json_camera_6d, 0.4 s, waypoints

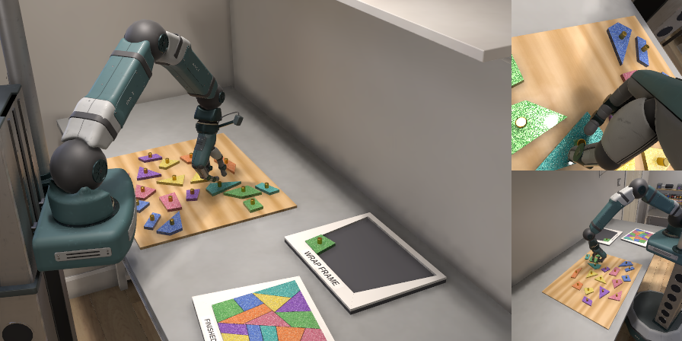R -114 26 1987, 32 75 58, -60 64 -48, 12, tips 18 14 125, 19 43 118, 5 40 64. Base. Camera 985, -4 -89 -46
{"arm": {"position": [-0.114, 0.026, 1.987], "rotation": [0.733, 0.192, -0.653, -0.599, 0.638, -0.484], "gripper": 0.012, "thumb": [0.018, 0.014, 0.125], "index": [0.019, 0.043, 0.118], "middle": [0.005, 0.040, 0.064]}, "base": [0.000, 0.000, 0.000]}

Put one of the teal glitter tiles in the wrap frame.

{"arm": {"position": [-0.117, 0.028, 1.995], "rotation": [0.744, 0.194, -0.639, -0.587, 0.647, -0.487], "gripper": 0.012, "thumb": [0.018, 0.014, 0.125], "index": [0.019, 0.043, 0.118], "middle": [0.005, 0.040, 0.064]}, "base": [0.000, 0.000, 0.000]}
